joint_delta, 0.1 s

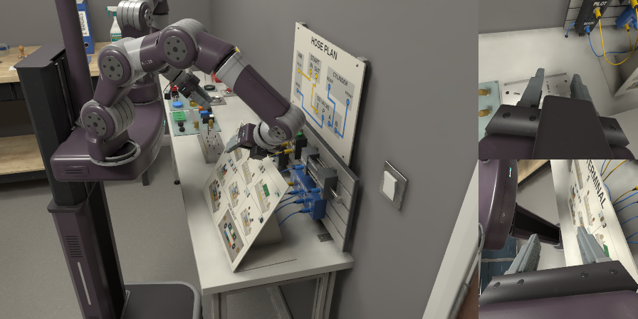R joints 19 26 33 72 -152 -92 -122, 397 -197 327, -40 64 -66, 91 19 -37, 64. L joints 74 8 44 129 -81 -47 -2, 276 357 228, 73 -10 -68, -13 -99 0, 48. Torso joints 823. Base. Camera 367 -1121 847, 2 86 -51, 100 -2 0

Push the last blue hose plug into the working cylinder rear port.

R519489504511481494485500 L500500500500501500500500 B500500500
